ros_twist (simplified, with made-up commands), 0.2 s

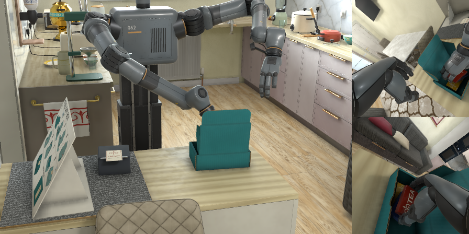R 490 219 948, 12 -7 -99, 49 87 0, 80, tips 17 0 124, 28 95 124, 6 98 125, -16 90 121. L 543 372 1175, 1 0 -100, -85 52 0, 43, tips 17 -17 124, 26 -77 124, 6 -77 125, -13 -40 67. Base. Camera 2088 -408 1686, -91 25 -34, 26 96 0

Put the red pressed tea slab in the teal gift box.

right_twist: {linear: {x: -0.004, y: -0.001, z: 0.107}, angular: {x: 0.00, y: 0.00, z: 0.00}}
right_gripper: {position: 0.084}
right_thumb: {thumb_x: -0.001, thumb_y: -0.015, thumb_z: -0.001}
right_index: {index_x: 0.000, index_y: 0.012, index_z: 0.000}
right_middle: {middle_x: 0.000, middle_y: 0.012, middle_z: 0.000}
right_ring: {ring_x: 0.000, ring_y: 0.012, ring_z: 0.000}
left_twist: {linear: {x: 0.000, y: 0.000, z: 0.000}, angular: {x: 0.00, y: 0.00, z: 0.00}}
left_gripper: {position: 0.043}
left_thumb: {thumb_x: 0.000, thumb_y: 0.000, thumb_z: 0.000}
left_index: {index_x: 0.000, index_y: 0.000, index_z: 0.000}
left_middle: {middle_x: 0.000, middle_y: 0.000, middle_z: 0.000}
left_ring: {ring_x: 0.000, ring_y: 0.000, ring_z: 0.000}
cmd_vel: {linear: {x: 0.000, y: 0.000}, angular: {z: 0.00}}
